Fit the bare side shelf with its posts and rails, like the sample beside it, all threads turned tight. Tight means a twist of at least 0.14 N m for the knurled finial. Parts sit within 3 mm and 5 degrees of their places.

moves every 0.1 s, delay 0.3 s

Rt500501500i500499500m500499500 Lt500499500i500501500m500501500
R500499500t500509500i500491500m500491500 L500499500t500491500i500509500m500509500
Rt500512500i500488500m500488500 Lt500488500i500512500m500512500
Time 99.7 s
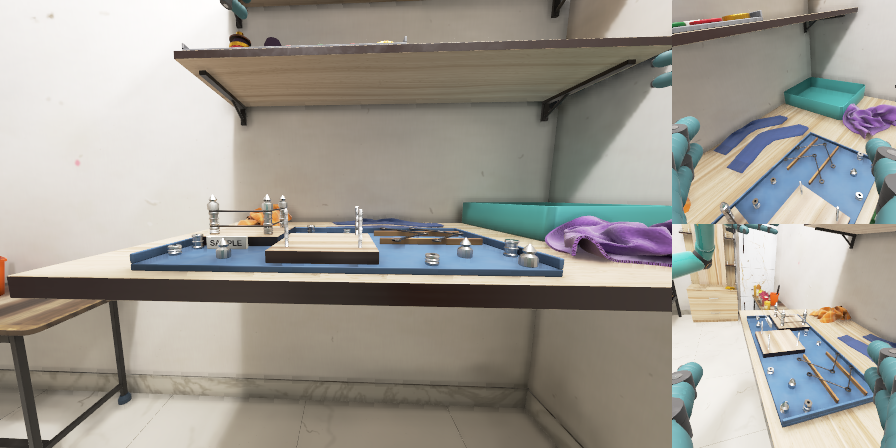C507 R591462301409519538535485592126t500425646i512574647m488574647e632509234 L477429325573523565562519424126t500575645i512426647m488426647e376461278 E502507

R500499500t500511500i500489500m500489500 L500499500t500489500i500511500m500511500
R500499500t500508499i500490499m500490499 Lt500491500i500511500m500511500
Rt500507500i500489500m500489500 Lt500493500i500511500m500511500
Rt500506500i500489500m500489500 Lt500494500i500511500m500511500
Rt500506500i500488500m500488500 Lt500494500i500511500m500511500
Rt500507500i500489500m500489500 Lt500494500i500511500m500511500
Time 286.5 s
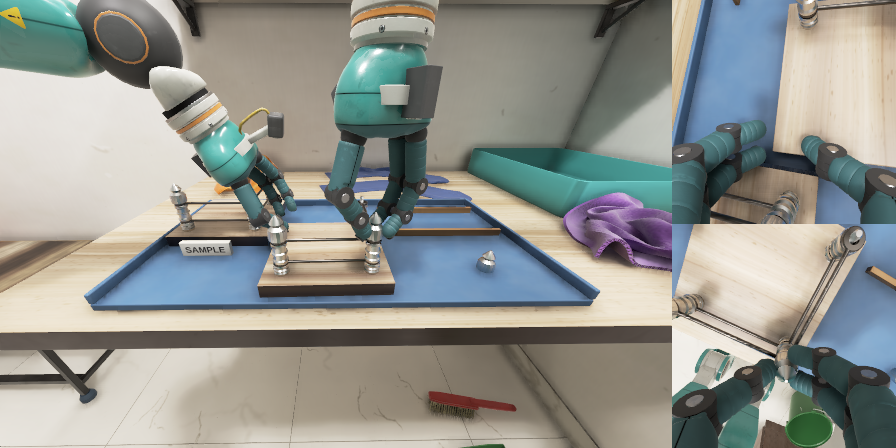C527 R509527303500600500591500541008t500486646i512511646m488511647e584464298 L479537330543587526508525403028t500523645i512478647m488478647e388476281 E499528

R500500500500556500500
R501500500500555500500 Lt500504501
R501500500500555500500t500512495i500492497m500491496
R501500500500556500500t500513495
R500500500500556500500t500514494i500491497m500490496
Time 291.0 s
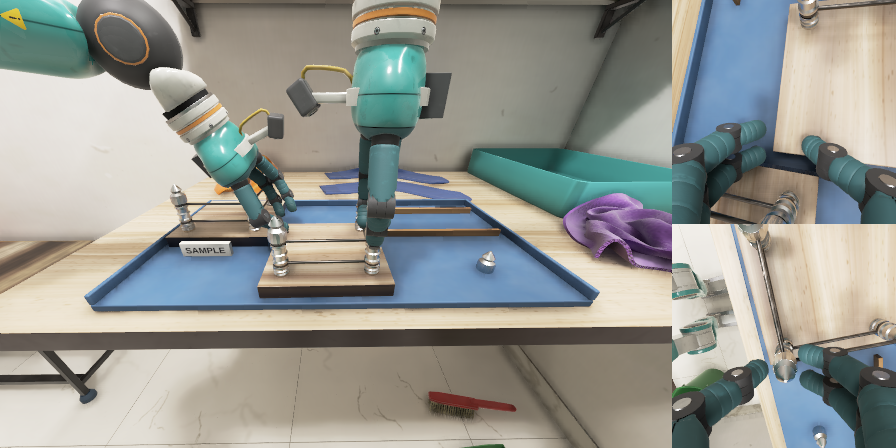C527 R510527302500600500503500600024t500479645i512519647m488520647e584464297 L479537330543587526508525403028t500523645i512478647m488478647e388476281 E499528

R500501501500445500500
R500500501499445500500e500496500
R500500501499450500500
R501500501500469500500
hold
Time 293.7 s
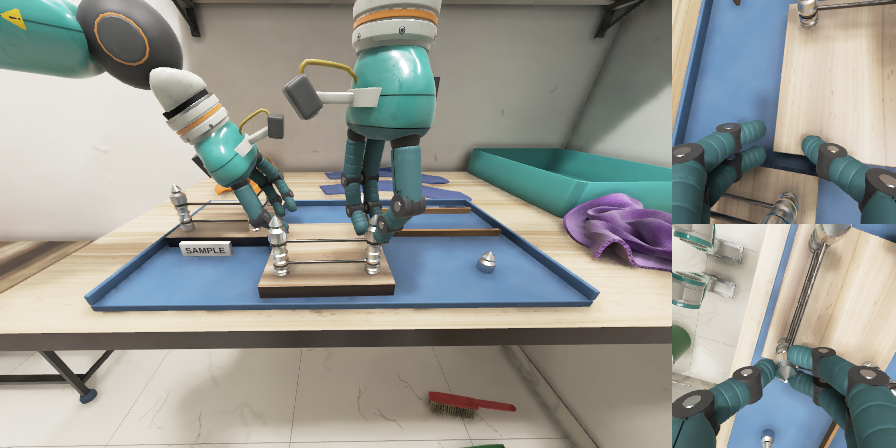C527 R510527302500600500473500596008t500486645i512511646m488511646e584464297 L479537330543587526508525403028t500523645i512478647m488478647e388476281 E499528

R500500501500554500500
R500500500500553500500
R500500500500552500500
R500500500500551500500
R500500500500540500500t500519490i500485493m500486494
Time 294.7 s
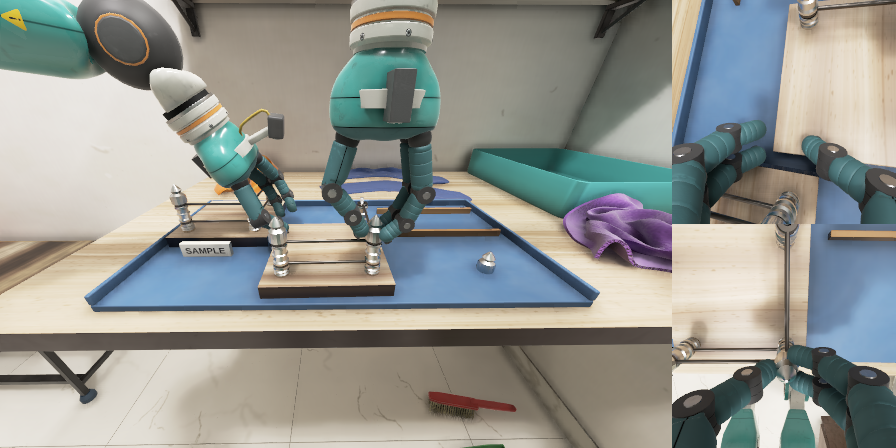C527 R509527303500600500600500503008t500486645i512511646m488511646e584466297 L479537330543587526508525403028t500523645i512478647m488478647e388476281 E499528

R501499500500520500500
R500499500500521500500
R500500500500521500500
R500499500500521500500
R500499500500521500500
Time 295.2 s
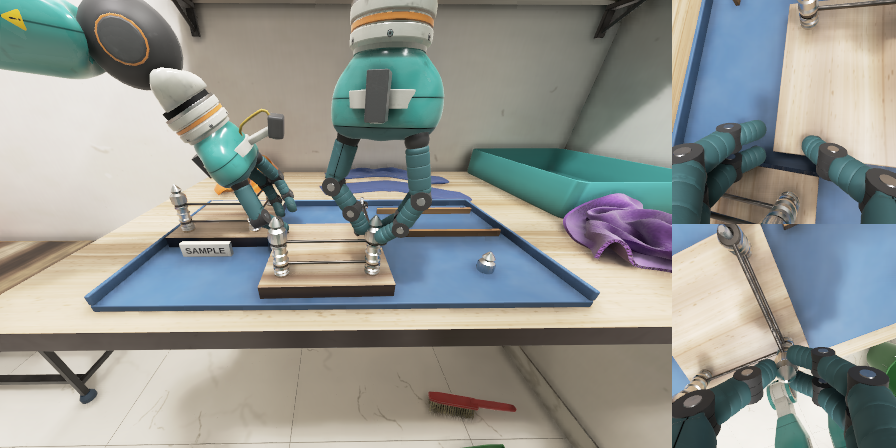C527 R509527303500600500593500464007t500487645i512510646m488511646e584465297 L479537330543587526508525403028t500523645i512478647m488478647e388476281 E499528

R500500500500521500500
R500499500500521500500
R500499500500521500500
R500500500500521501500e501497500
R500499500500521501500
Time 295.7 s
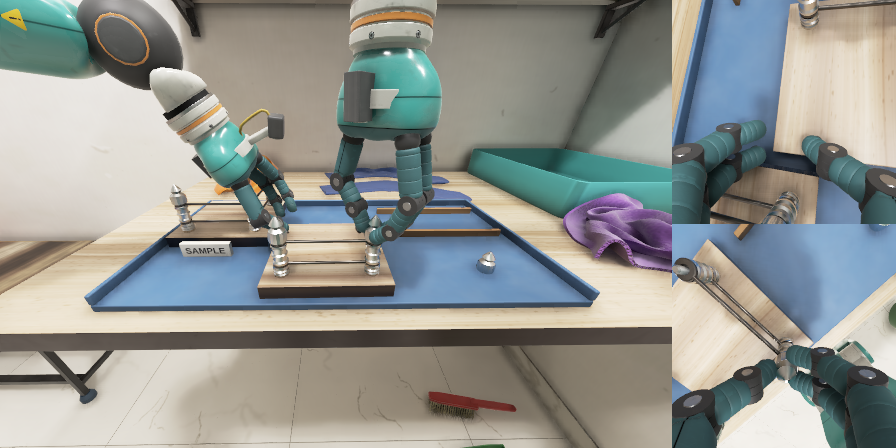C527 R510527303500600500572500431007t500487645i512510646m488511646e584466297 L479537330543587526508525403028t500523645i512478647m488478647e388476281 E499528

R500499500500521500500
R500500500500522500500
R500499500500522500500
R500499500500521500500 Lt500503501
R500500500500521500500i500484492m500481491
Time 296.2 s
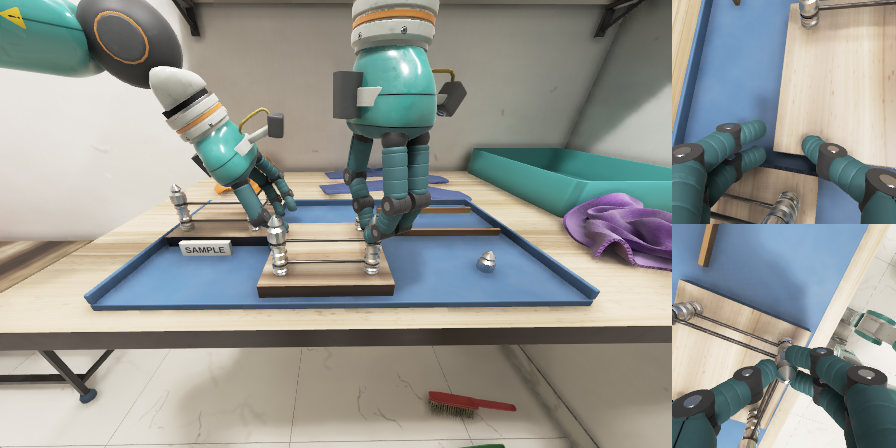C527 R510527303500600500540500409007t500487645i512509646m488511646e584465297 L479537330543587526508525403028t500523645i512478647m488478647e388476281 E499528

R500500501500520500500
R500500501500512500500
R500500500500505500500
hold
hold
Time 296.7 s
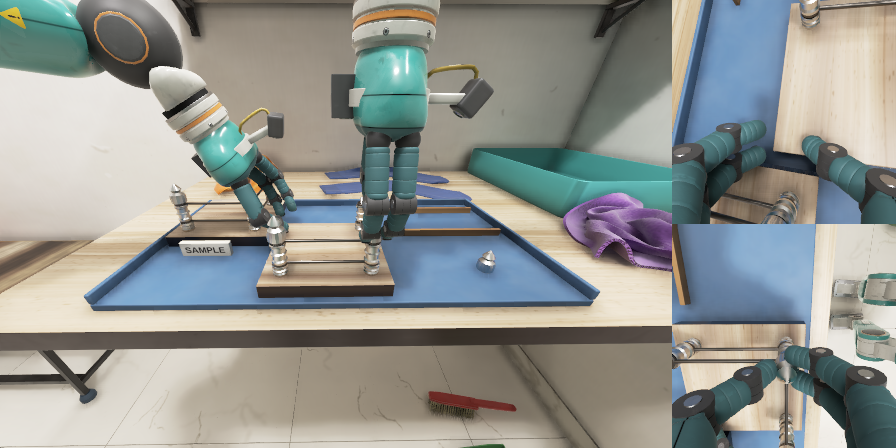C527 R510527303500600500503500400007t500487645i512509646m488512647e584466297 L479537330543587526508525403028t500523645i512478647m488478647e388476281 E499528

R500500500500509500500
R500500501500518500500
R500499501500522500500
R500499500500523500500
R499500500500522500500i500486493m500478490
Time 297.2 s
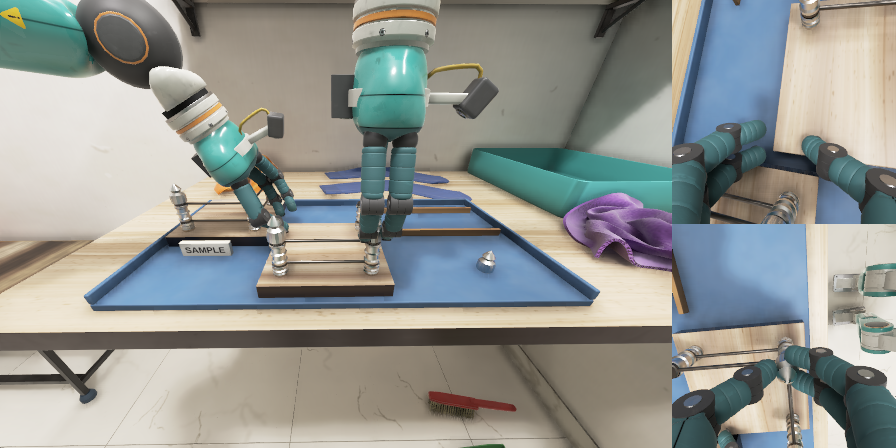C527 R510527303500600500494500400007t500487645i512509646m488512647e584466297 L479537330543587526508525403028t500523645i512478647m488478647e388476281 E499528

R499500501501520500500
R499499502501513500500i500490495m500476489
Lt500504502
R498500502500501500500
hold
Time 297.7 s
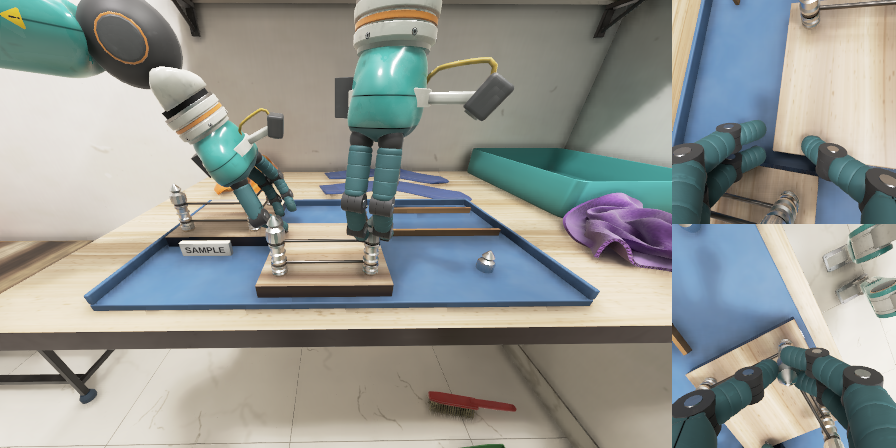C527 R510527302500600500454500411005t500488644i512505645m488515647e585467297 L479537331543587526507525403027t500523645i512478647m488478647e388476281 E499528

Rt500517492i500493497m500480492
Rt500506498i500498499m500493498
Rt500499500i500501500m500501500
Rt500498500i500502500m500502500
Rt500497500i500503500m500503500
Rt500496500i500504500m500503500
R498498501t500491500i500515500m500507499 Lt500505501
R498492501i500518501m500507499
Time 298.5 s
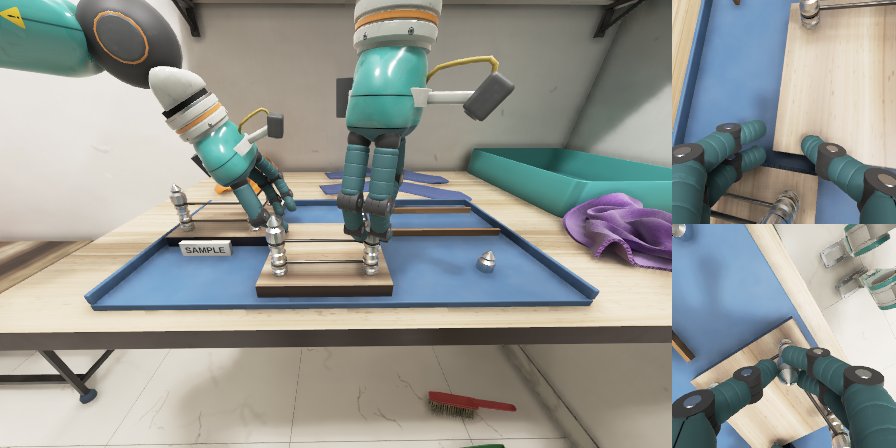C527 R510527303500600500451500413009t500486645i512507645m488517647e584467297 L479537331543587526507525403027t500522646i512478647m488478647e388476281 E499528

R499486501500499500500i500519501m500505499
R501481500500495500500t500498501i500510501m500500499e500485500
R503478501500490500500i500501500m500498500 Lt500504501
R512482502500482500500i500496500
R523488504500475500500
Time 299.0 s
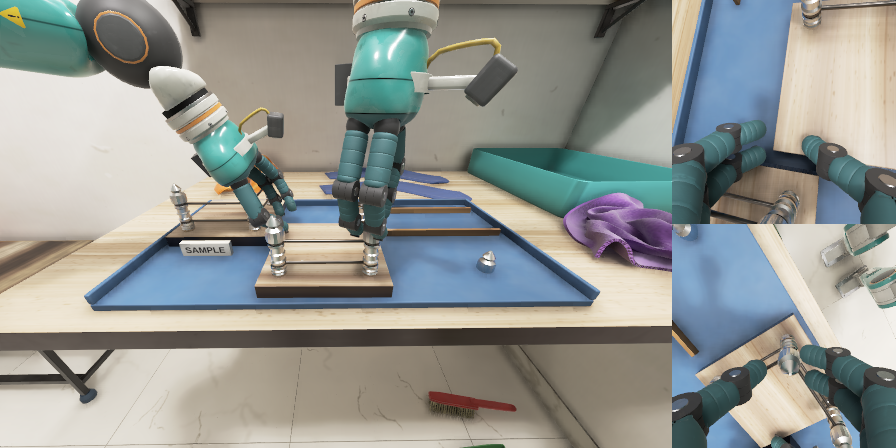C527 R510524303500600500452500412030t500477645i512523646m488525647e584465297 L479537331543587526507525403028t500523646i512478647m488478647e388476281 E499528

R537493507499472500500
R548497509500472499500
R553501509500473499500
R553505509500473500500
R545509508500472500500
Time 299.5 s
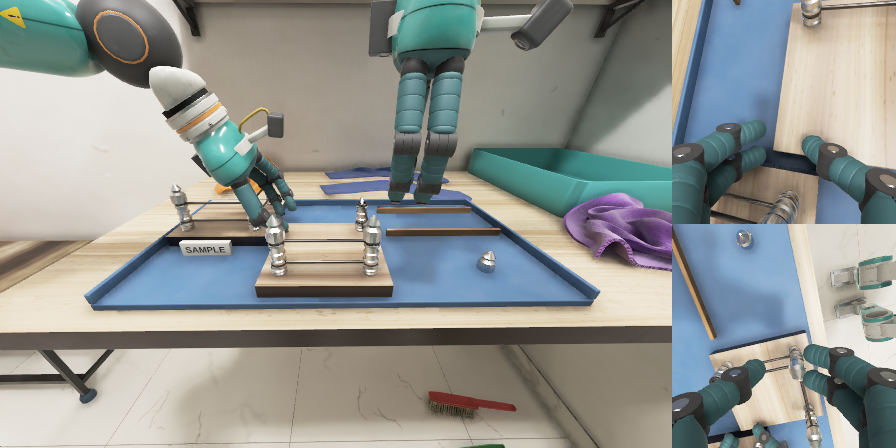C527 R520515305500600500486500401029t500477646i512523646m488523647e594459293 L479537331543587526508525403028t500523645i512478647m488478647e388476281 E499528

R536513506500471499500
R523518504500472499500
R513521503500476500500
R505517501500485500500
R502512501
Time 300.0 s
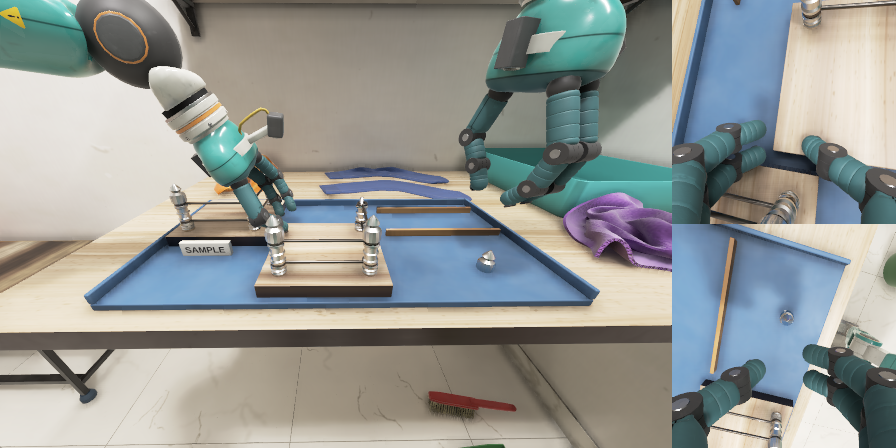C527 R545519309500600500537500407029t500477646i512523646m488523647e614460279 L479537331543587526508525403028t500523645i512478647m488478647e388476281 E499528

R500507500
hold
hold
hold
R499513501e498502502
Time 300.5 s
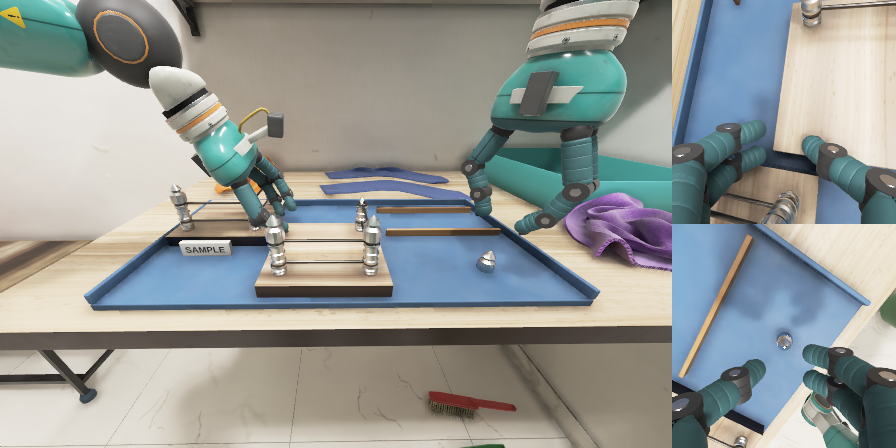C527 R549527309500600500558500419029t500477646i512523646m488523647e616463277 L479537331543587526508525403028t500523645i512478647m488478647e388476281 E499528

R498525501
R499528501 Lt500504501
R500524501
R500519500
R500513500
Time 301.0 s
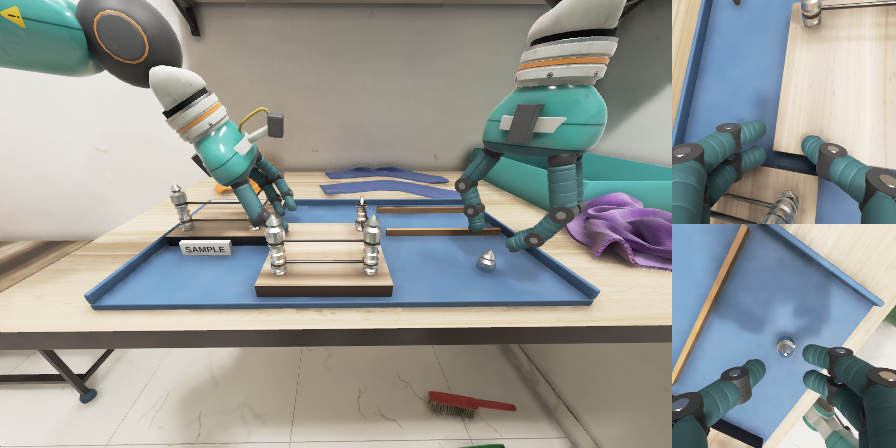C527 R548535309500600500558500419029t500477646i512523646m488523647e615466278 L479537331543587526508525403028t500523645i512478647m488478647e388476281 E499528

R500510500
R500509500
R500505500500500499500
hold
R500500501
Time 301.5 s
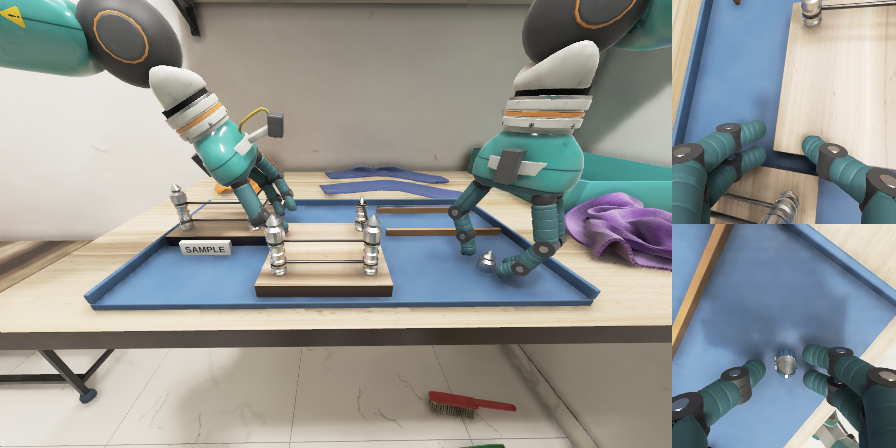C527 R548542309500600500558500419029t500477646i512523646m488523647e615470278 L479537331543587526508525403028t500523645i512478647m488478647e388476281 E499528

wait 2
Lt500503502
Rt500506499i500496500m500495500
hold
Rt500506500i500496500m500495500
Rt500504500i500496500m500495500
Rt500504500i500496500m500495500 Lt500504501
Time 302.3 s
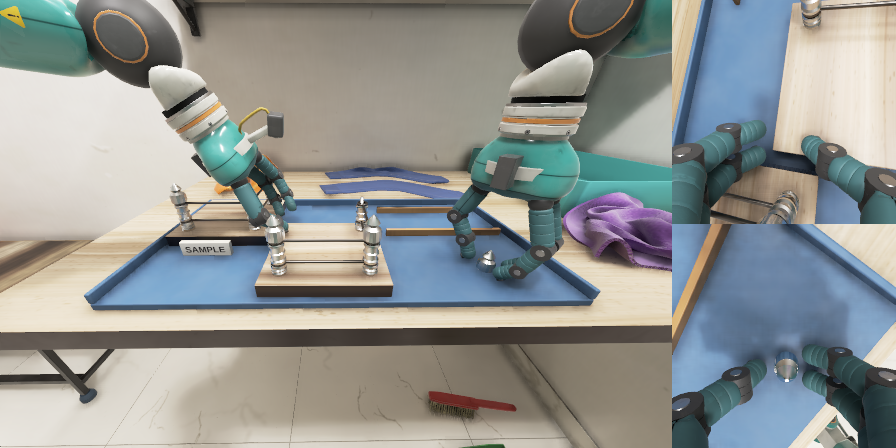C527 R548543309501600500558500419023t500480645i512520646m488520647e614470279 L479537330543587526508525403027t500522646i512478647m488478647e388476281 E499528

Rt500505500i500496500m500495500
Rt500505500i500496500m500495500
Rt500499500i500496500m500499500
Rt500502499i500499500m500497499 Lt500504501
Rt500508496i500495498m500494497
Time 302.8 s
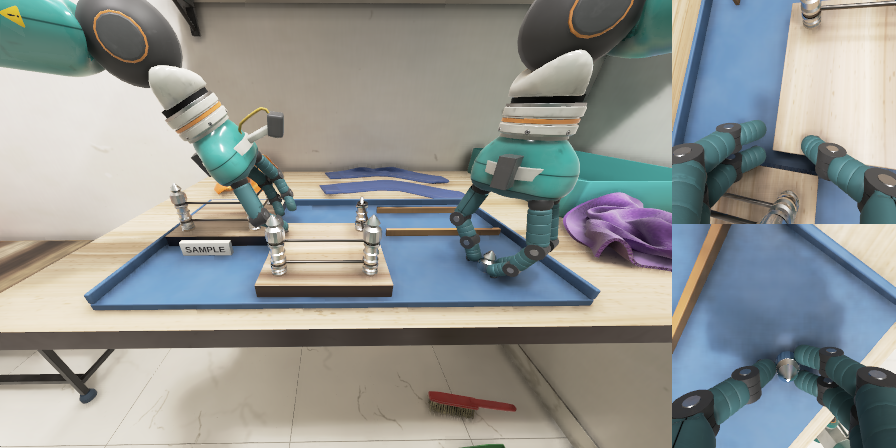C527 R548543309501600500558500419013t500485646i512516646m488515647e614470279 L479537330543587526507525403028t500523646i512478647m488478647e388476281 E499528

Rt500513495i500494497m500492497
Rt500510497i500495498m500494498
R500497500t500508497i500494498m500494498
R500492500
R500485500
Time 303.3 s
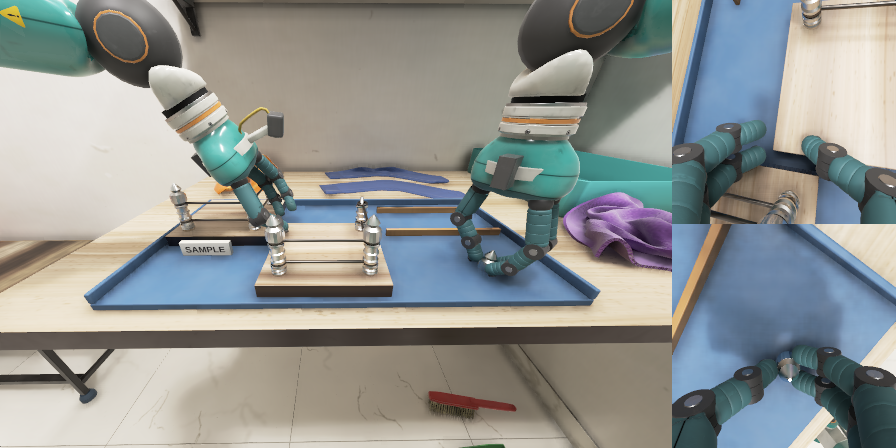C527 R548543309501600500558500419009t500487645i512515646m488513646e614470279 L479537331543587526508525403028t500523645i512478647m488478647e388476281 E499528

R500478501
R500480501
R500490500
hold
hold
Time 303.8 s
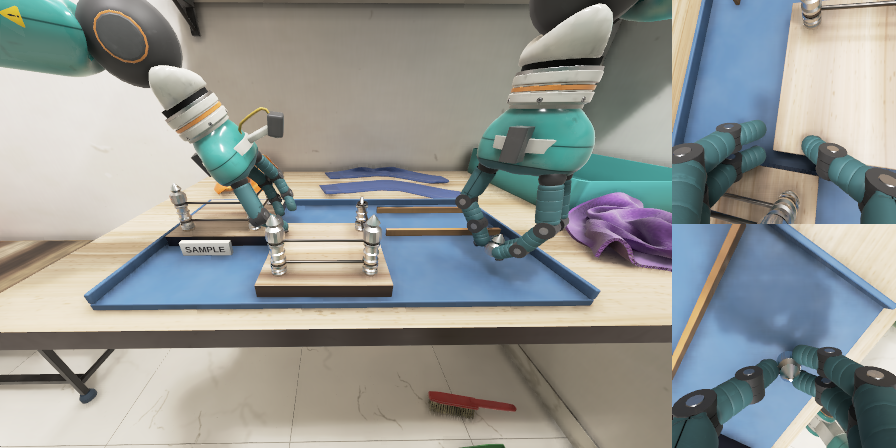C527 R548535309501600500558500419009t500488645i512515646m488513647e615467278 L479537331543587526508525403028t500523645i512478647m488478647e388476281 E499528

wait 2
R500493501500496500500
R499486501500488500500
R497480502500472500500
R495478502499456500500
R492479504499449500500i500493497m500492497e493489506
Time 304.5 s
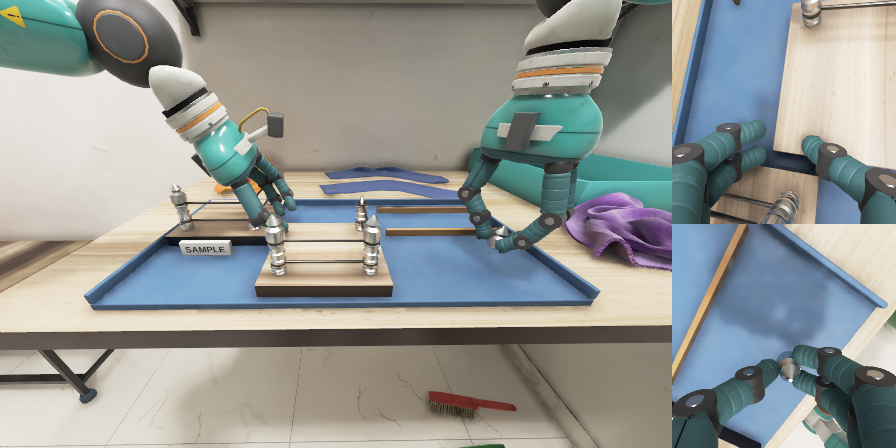C527 R548533309501600500560500420009t500488645i512515646m488513647e615466278 L479537331543587526508525403028t500523645i512478647m488478647e388476281 E499528

R489481506499448500500t500509496i500492497e491490508
R485484508500448500500t500510495i500491496m500491496e487494511
R481486509500447500500t500511495i500491496m500490496 Lt500504501
R478488511500447500500
R475490513500448500500i500491497m500491497
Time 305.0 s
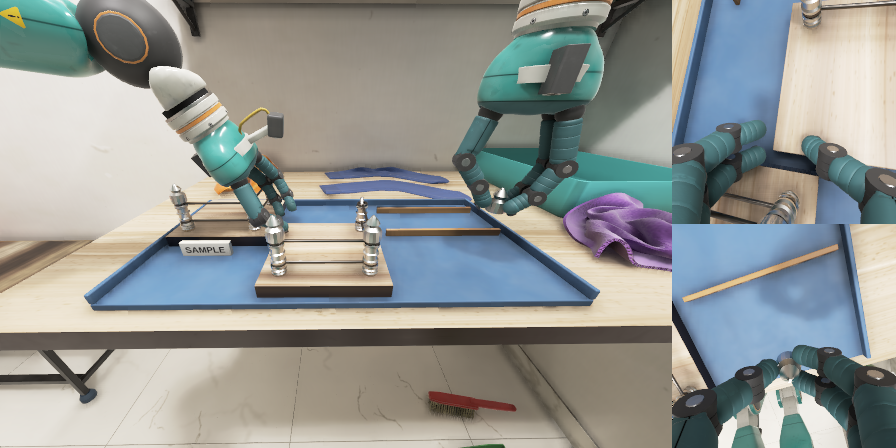C527 R545522311500600500599500485009t500488645i512515646m488513646e613461281 L479537331543587526508525403028t500523645i512478647m488478647e388476281 E499528

R470492514500447500500
R466494516500447500500
R463496518500447500500
R463498519500448500500
R466501517500447500500
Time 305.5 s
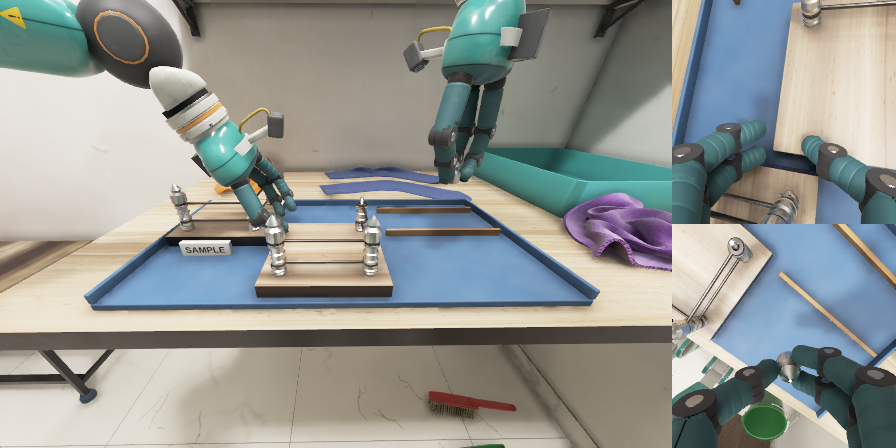C527 R532515317500600500567500575009t500488645i512514646m488513646e601461289 L479537331543587526508525403028t500523645i512478647m488478647e388476281 E499528

R472503513500447500500
R480506510500447500500
R486508507500449500500
R492510504500457500500
R496511502500468501500
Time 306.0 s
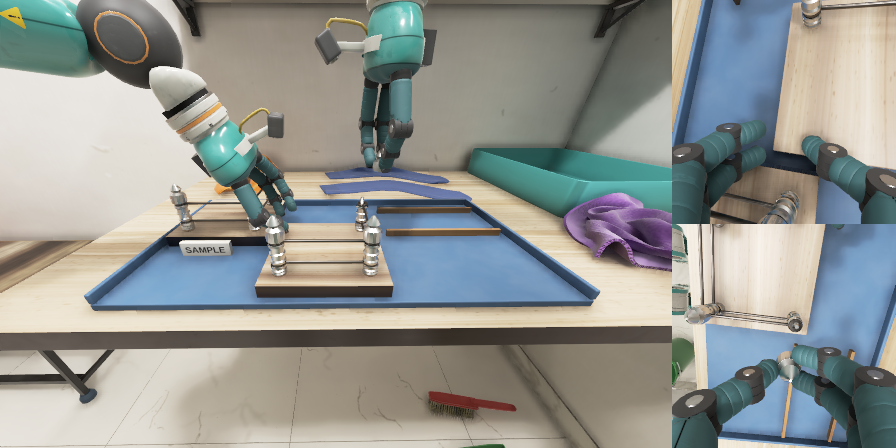C527 R513515326500600499473501596009t500488645i512514646m488513646e582462298 L479537331543587526508525403028t500523645i512478647m488478647e388476281 E499528

R499510501501482501500t500509496i500492497m500492497
R500508501t500507498i500494498m500494498
R501505500500499500500
hold
Rt500508497
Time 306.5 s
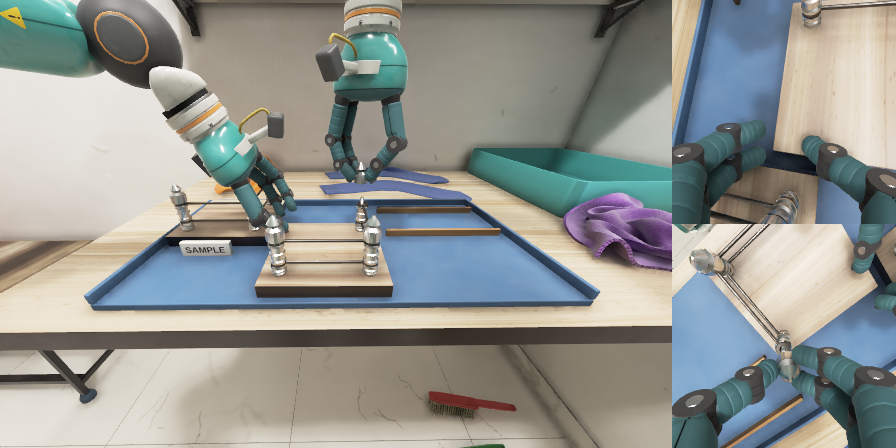C527 R509520328500600500418500557009t500488645i512514646m488513646e578465299 L479537331543587526508525403028t500523645i512478647m488478647e388476281 E499528

hold
R500501500 Lt500504502
R501503500501500499500
R502505499502500499500e502498500
R501506499e502498499
R500506500
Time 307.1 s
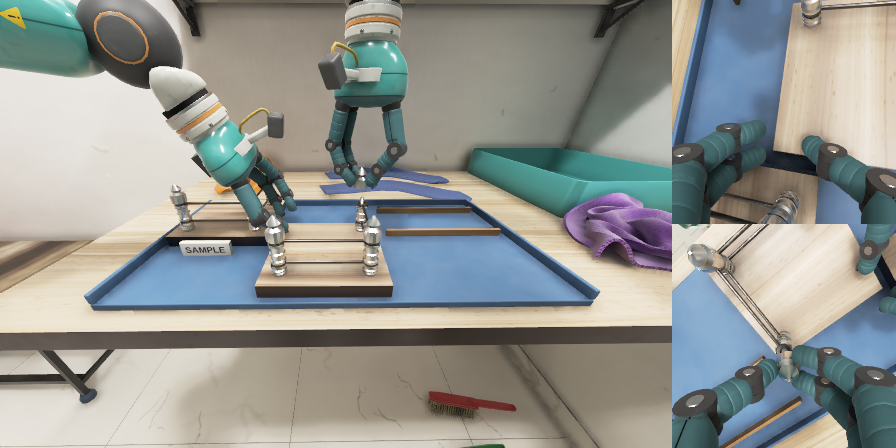C527 R509521328500600500418500557009t500487645i512514646m488513646e578466299 L479537331543587526508525403028t500523645i512478647m488478647e388476281 E499528

R500506500
R500507500 Lt500504501
R500505501
R500504501
R500503500
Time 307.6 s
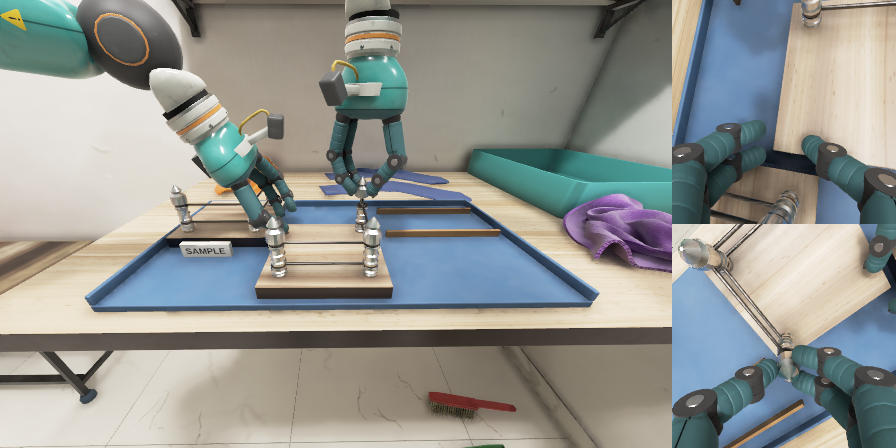C527 R510525328501600502418500557009t500487645i512514646m488513646e578467299 L479537330543587526507525403028t500523646i512478647m488478647e388476281 E499528

hold
Lt500505501
hold
R500500500500502500500t500510495i500493497m500492497
R500500500500512500500t500511495i500492497m500491497
R499500500500524500500t500510495m500492497
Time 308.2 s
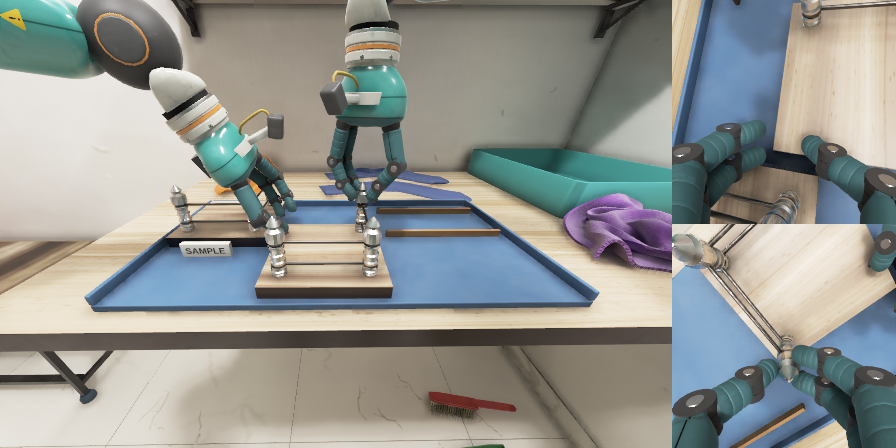C527 R510526328501600502418500557009t500487645i512514646m488513646e578468299 L479537330543587526507525403028t500523645i512478647m488478647e388476281 E499528

R499500500500538500500t500507497i500494498m500494498 Lt500504501
R498500499500550500500
R498500500500555500500
R498501500500557500500t500508497m500493498
R498501500500557499500t500510496i500493498m500492497
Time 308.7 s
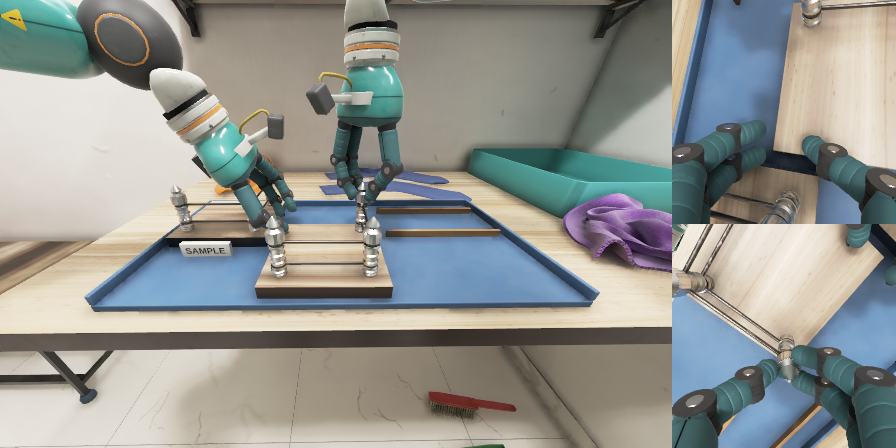C527 R509526328501600501442500582009t500487645i512514646m488513646e578468299 L479537331543587526508525403028t500523645i512478647m488478647e388476281 E499528

R498500500500557499500t500511495i500492497m500491496
R498500501500557500500i500491497
R499501501501557500500
R499500501501556500500
R499500502500556500500
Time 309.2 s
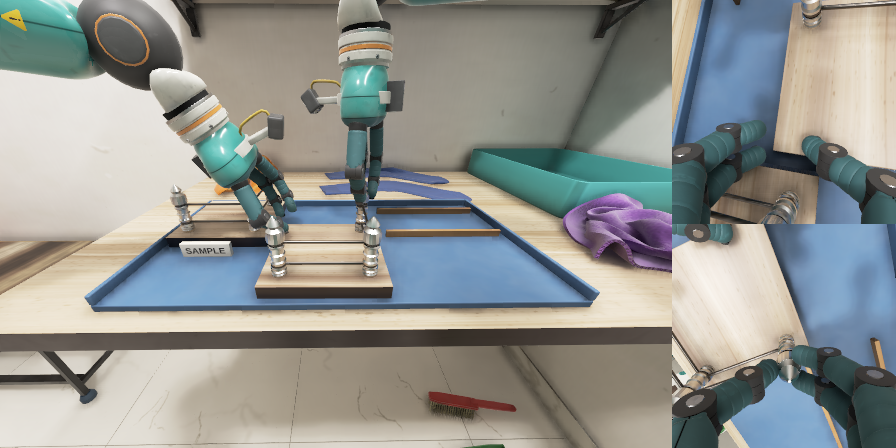C527 R509526327503600499542499591009t500488645i512514646m488513646e576469299 L479537331543587526508525403028t500523645i512478647m488478647e388476281 E499528

R500500502500557500500t500507497i500494498m500494498
R500500502500557500500
R500500502500557500500
R501501502500556500500
R501501501500556500500
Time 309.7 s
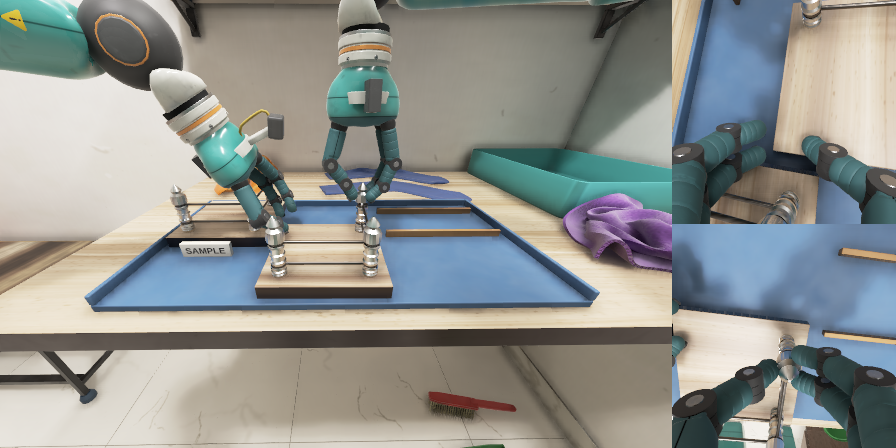C527 R508527328501600498600499507009t500488645i512514646m488513646e576471299 L479537330543587526508525403028t500523645i512478647m488478647e388476281 E499528

R501500501500556500500
R501500501500557500500
R502501501500557500500
R502501500500557500500 Lt500504502
R502500500500557499500t500508497
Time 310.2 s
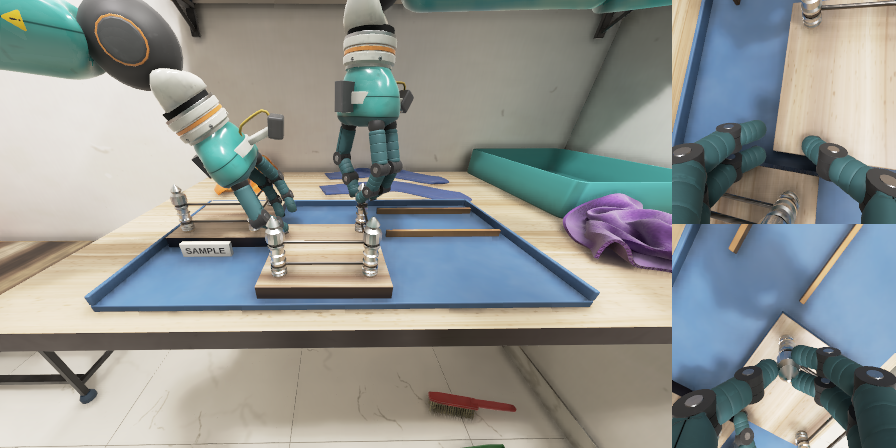C527 R508527329498600498545499411009t500487645i512514646m488513646e577473299 L479537330543587526508525403028t500523645i512478647m488478647e388476281 E499528

R502500500500556499500t500510496i500493497m500493497
R501501499500556500500t500511495i500492497m500492497
R501501499500557500500t500510496i500493498m500493498e502501500
R501500499500557500500t500511495m500492497
R501500498500556500500i500492497
